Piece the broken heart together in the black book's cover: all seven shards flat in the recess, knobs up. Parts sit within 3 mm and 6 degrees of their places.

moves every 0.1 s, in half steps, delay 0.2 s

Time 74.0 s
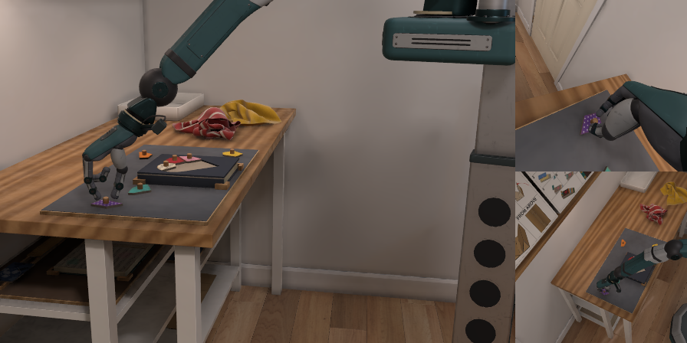C515 R423592543500600500403500475006t515532624i515562625m507544574e515482571

Rt500502499i500497499m500499499
R500500500m500500497
Rt501504499i501496499
Rm500500497
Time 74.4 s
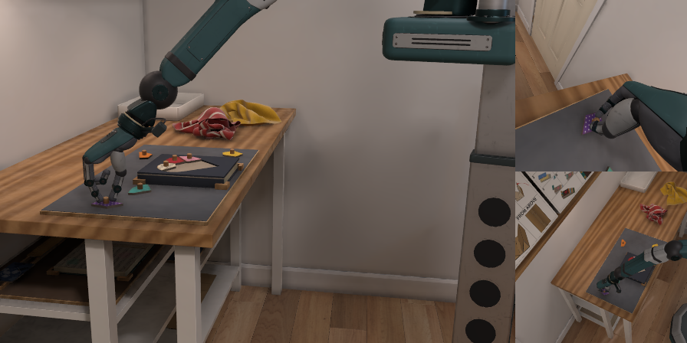C515 R423593543500600500403500475002t515535624i516559625m507544574e515483571

Rm500500497
R500498500
R500490500i500497499m500500498
R502480502t500503499
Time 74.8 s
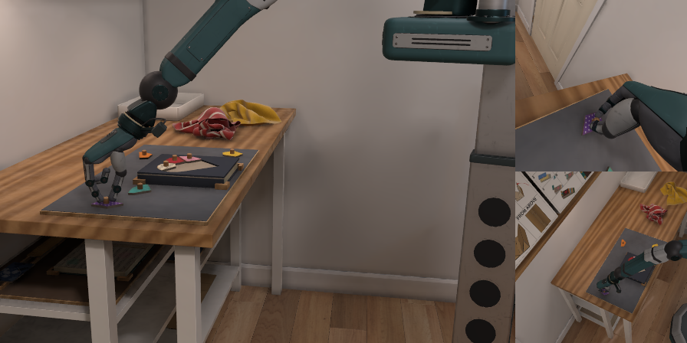C515 R423593543500600500403500475001t515535624i516558625m507544570e515483571

R508468512
R516460523500502500500
R530464545500506500500
R546478566498510500500
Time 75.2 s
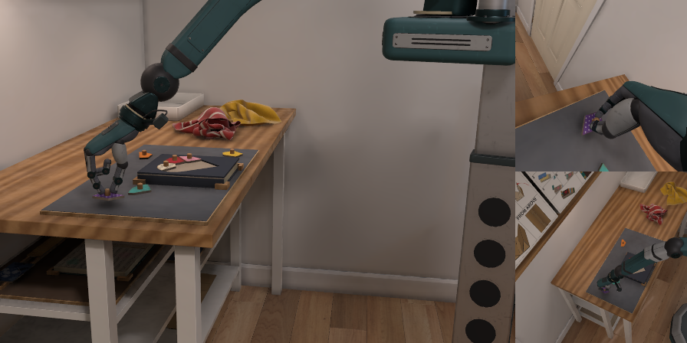C515 R424586546500600500403500476001t515535624i516558625m507544569e515474572

R559492585498514498500
R567498597498516498500
R569500603500516498500
R571500606500518498500
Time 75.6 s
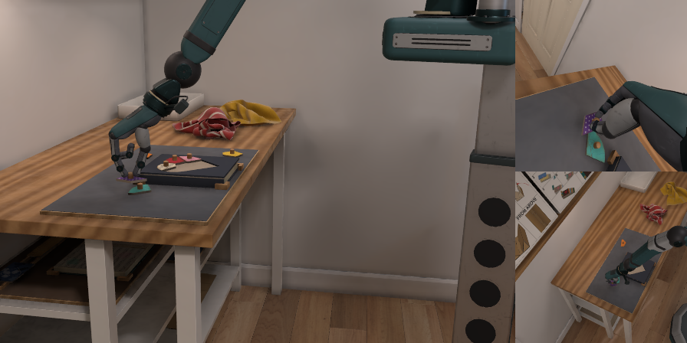C515 R435583560500600499401500484001t515535624i516558625m507544569e516463577

R569500605498520498500
R569502605498522498500
R569502603500520500500
R566500599500520500500
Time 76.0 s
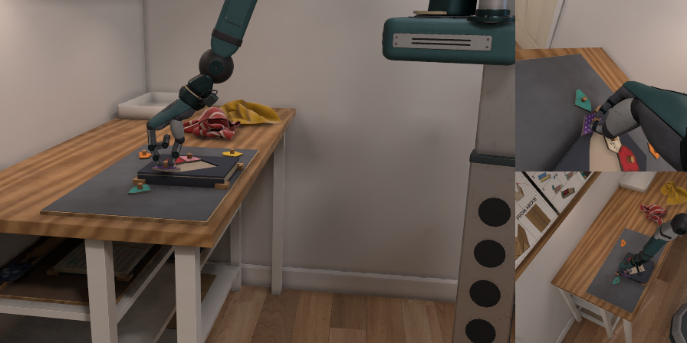C515 R450583582500600498400500498001t515535624i516558625m507544569e517452587

R553502582500518498500
R539502563500514498500
R525504540500508498500
R512506521500504498500
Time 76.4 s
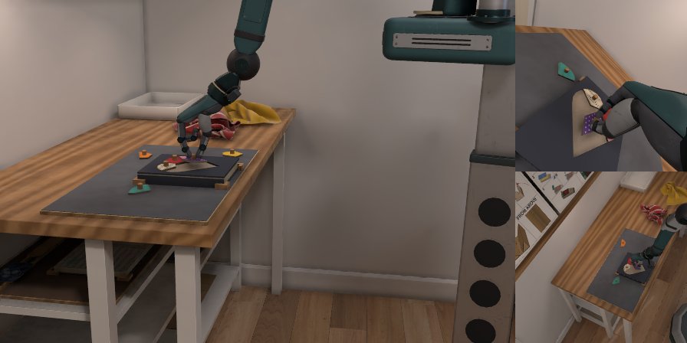C515 R463584600500600497401500512001t515535624i516558625m507544569e519447598

R504510511
R501512504
R500510502
R500506502
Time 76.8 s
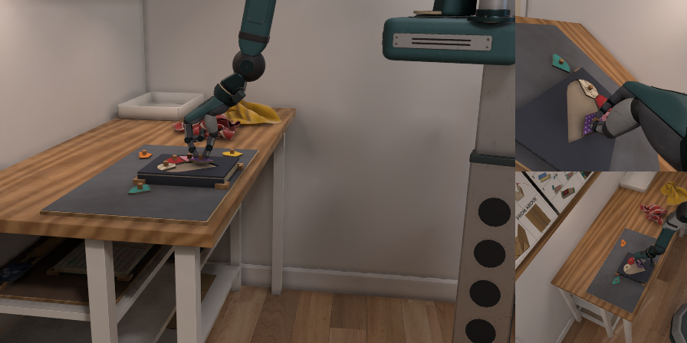C515 R465585604500600498401501515001t515535624i516558625m507544569e519448601

R501504506
R500502508502500500500
R501500506
hold
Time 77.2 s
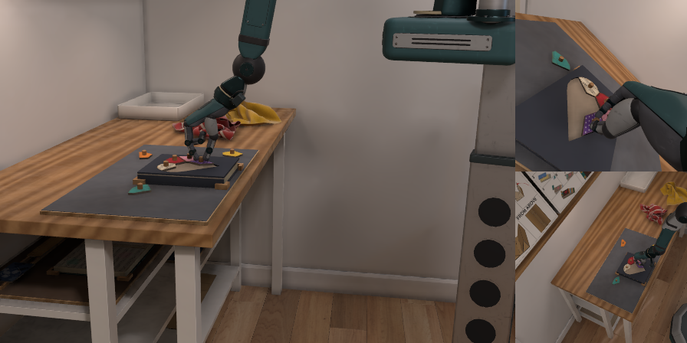C515 R465587605500600498401501515001t515535624i516558625m507544569e519449602

R502502500
hold
R500502500
hold
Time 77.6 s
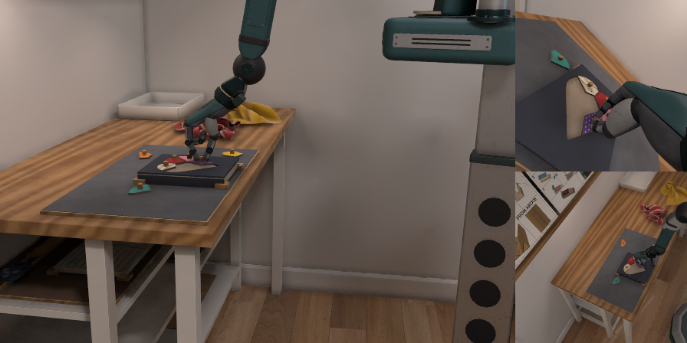C515 R465587605500600498401500515001t515535624i516559625m507544569e519449602

hold
Rt500502500
Rt500501500i500499500
Rt500499500i500501500
Rt500497500i500503500
Rt500496500i500504500
Rt500497500
Rm500500501
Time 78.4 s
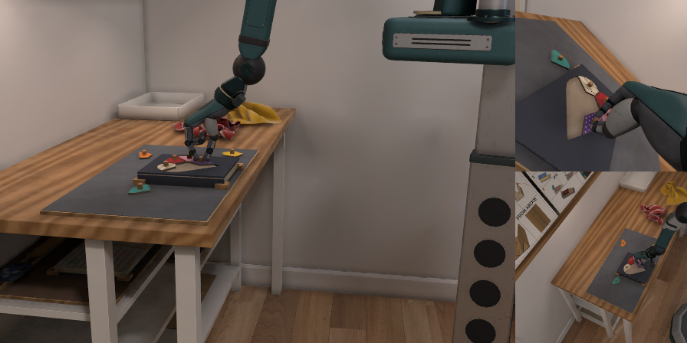C515 R465587605500600498401500515003t515534624i516560625m507544569e519449602

Rt500499500m500499503
R500498500t500499500m500499504
R500490500i499501500
R497480495t500499500m499500502
R485474483500496500500m499501502
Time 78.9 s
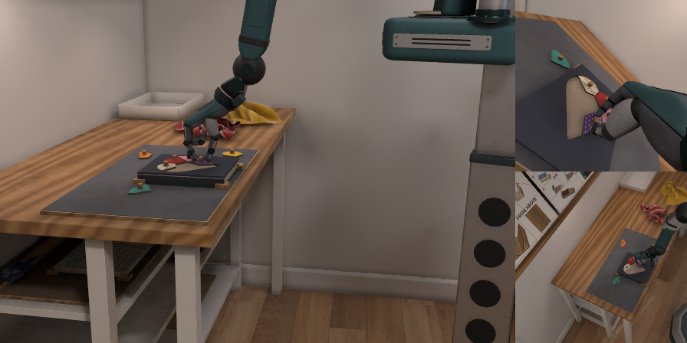C515 R465587605500600498401500515007t515531624i516563625m507543571e519449602

R472472466500492500500
R454482444500486500500
R437492425502482500500
R426498410502480500500
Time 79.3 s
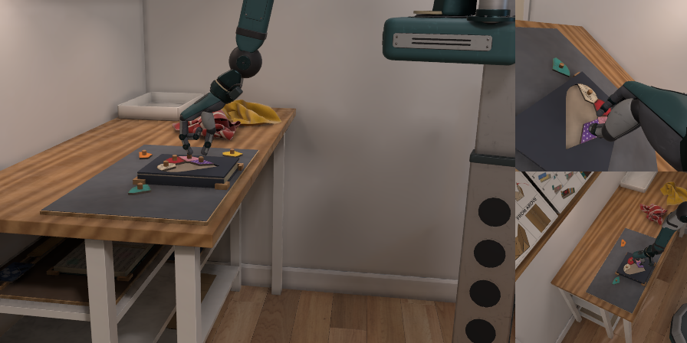C515 R461581600500600498401500511009t515530624i515564625m506544574e519446598

R421500403500480500500
R427502406500482500500
R435506416500484502500
R452514435500488502500
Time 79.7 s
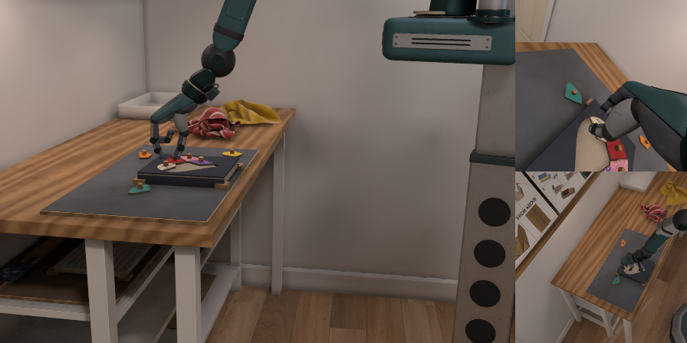C515 R447581584501600500400501498009t515530624i515564625m506544574e517451590

R468524457500492502500
R484522478
R493516493
R498508498
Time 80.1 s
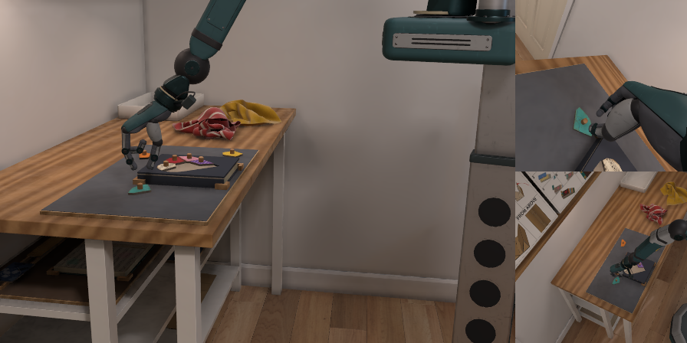C515 R435585569500600500401500488009t515530624i515564625m506544574e515461582

R500504498
R502502500
hold
hold
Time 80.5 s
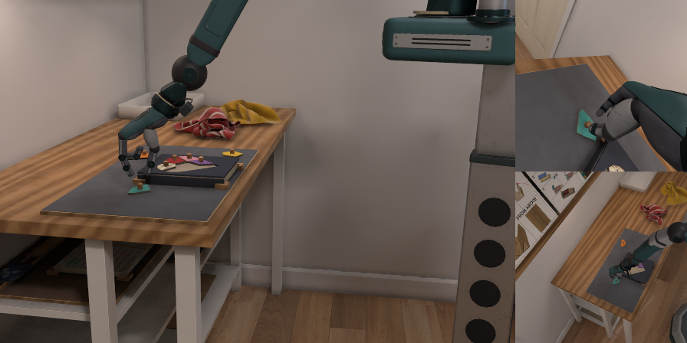C515 R435586569500600500401500488009t515530624i515564625m506544574e515463582

hold
R500504500
R500508500
R502512500
R502518500
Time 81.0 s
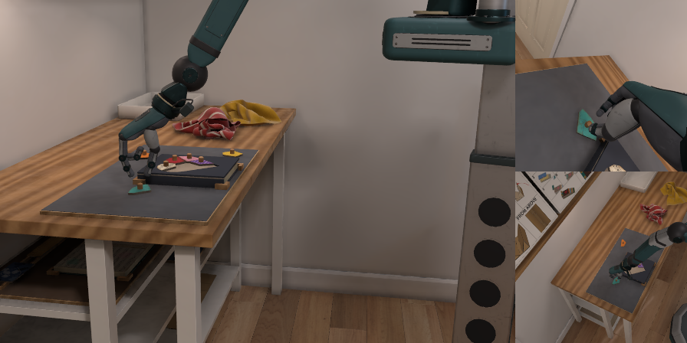C515 R435587569500600500401500488009t515530624i515564625m506544574e515463582

R502520500
R500520500t500504500i500495500
R500516500
R500508500t500504500i501494500
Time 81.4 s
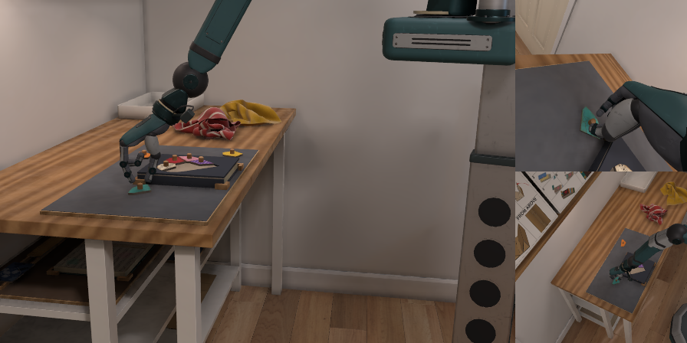C515 R435591569500600500401500488009t515530624i515564625m506544574e514467582

R500502500t500504500
Rt500502500i500497499
Rt500502499i500496498m500500498
Rt501504499i501494499m500500497
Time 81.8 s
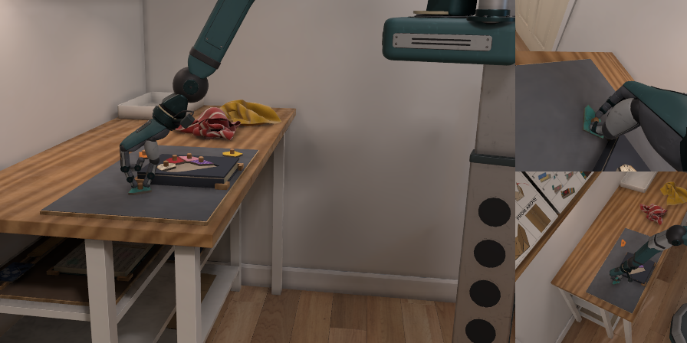C515 R435593569500600500401500488002t515534624i516559626m506544574e514468582

Ri501495499
R500490500m500500497
R500482500502498498500t500504499m500500497
R500474500507490497500i500497499
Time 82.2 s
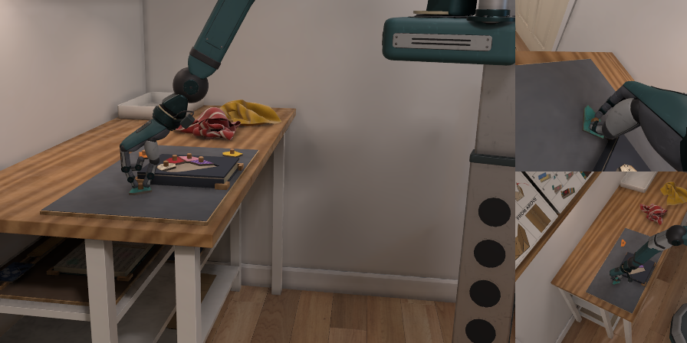C515 R435593569500600500401500488002t515534624i516557626m506544572e514468582

R500470498513480494500
R500480492524462490500
R500492490536444485500
R502502488545426480500
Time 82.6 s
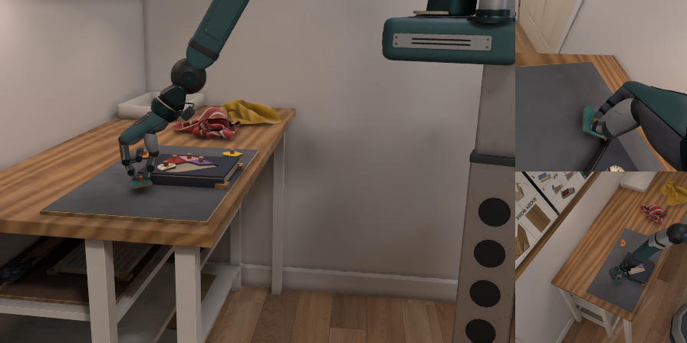C515 R435588569502600505402503481002t515534624i516557626m506544569e515464582

R502502488547414479500
R504502489543408478500
R508502489539406477500
R508502491535404476500
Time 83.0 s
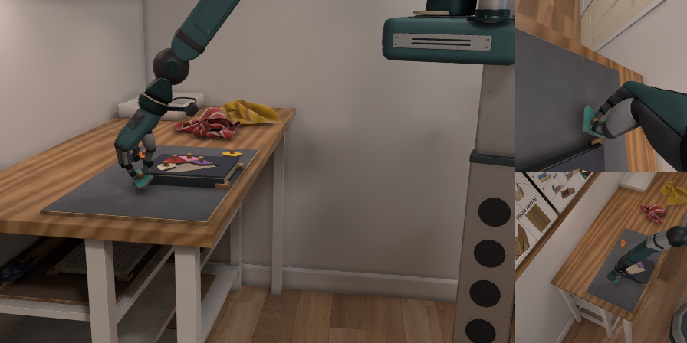C515 R436587567501591541432531434002t515534624i516557626m506544569e514468577

R507502493531402476500
R509502498525404476500
R508500500519408477500
R506500501514422478500
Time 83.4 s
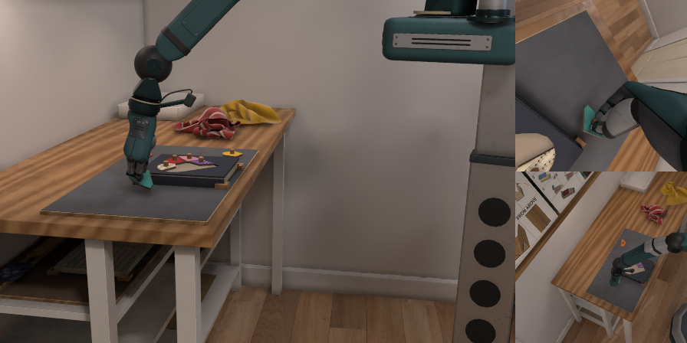C515 R437587566479580557497557418002t515534624i516557626m506544569e514476574

R506504503508442481500
R502510502504464489500
R500512500501482496500
R502510500500494498500
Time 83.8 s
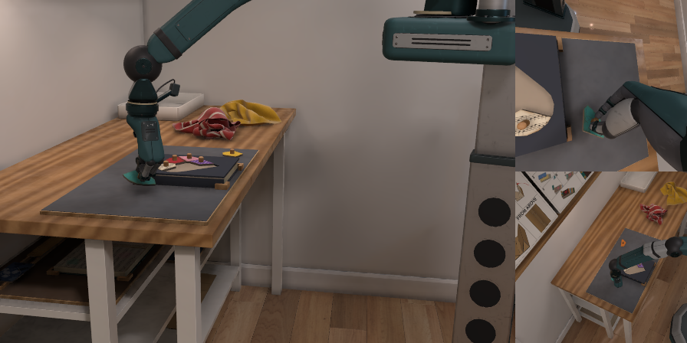C515 R437587566463579549542561433002t515534624i516557626m506544569e515481574

R500506500t501503499
R500506500t500501500i500499500
Rt500499500i500501500
R500502500t500497500i500503500
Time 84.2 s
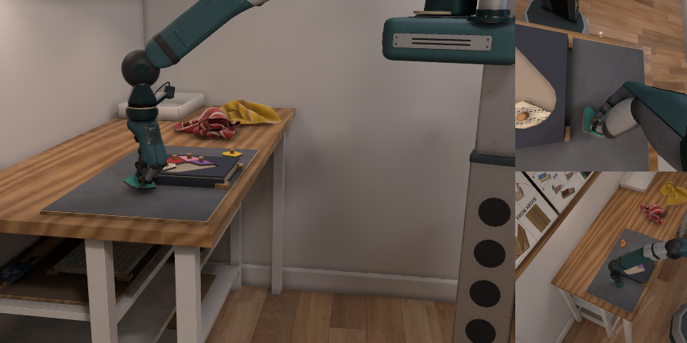C515 R437589566461579547549561438002t515534624i516557626m506544569e515484574

R500502500t500495500i499505500
hold
R500496500t500498500i499504500m500500502
R500490500
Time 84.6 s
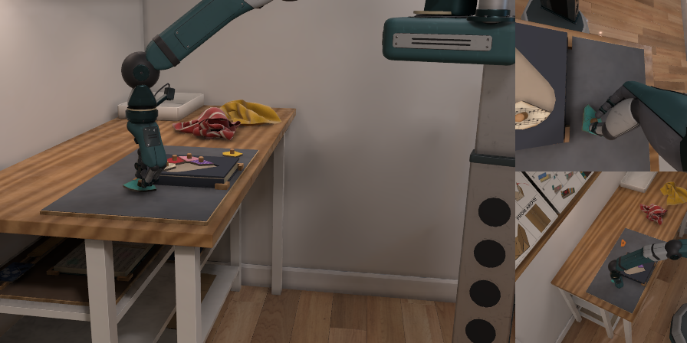C515 R437590566461580547549561437006t515531624i516560626m506544569e515485574

R500488500500504502500m500500502
R500488502499518506500i500501500m500500502
R498486502496536511500m500500502
R494490501493560517500m500500502
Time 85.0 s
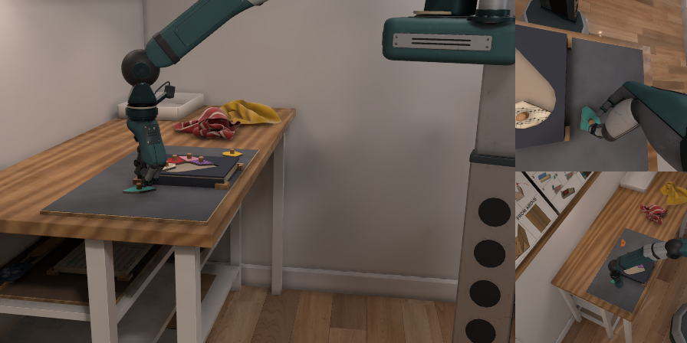C515 R437589566462579547548561437010t515529624i515563626m506544571e515483574

R492496500486580522500m500500502
R491500502479594524500
R491498504473600525500
R491496506466602526500
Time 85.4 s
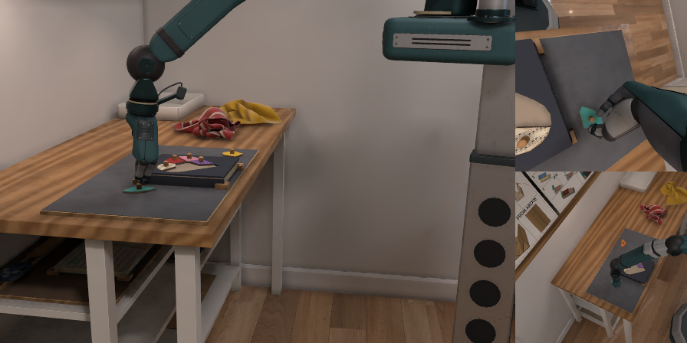C515 R437587567474579556510560421010t515529624i515564626m506544573e514477574

R492496509462602525500
R494496509457600524500
R496496511453596523500
R498496512453586521500
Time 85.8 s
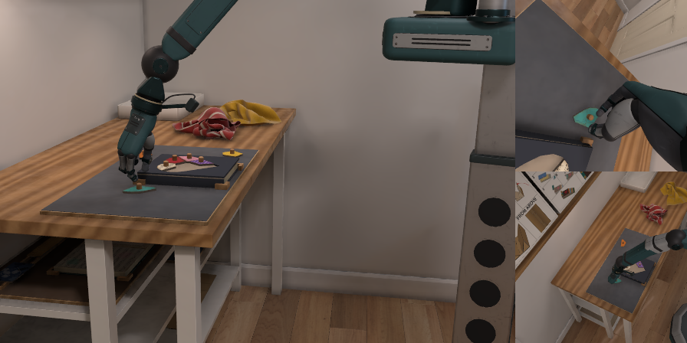C515 R436587568499589546440536429010t515529624i515564626m506544574e514469578

R500498510455572520500
R500498508467552514500
R501498506478532508500
R500500502489514504500
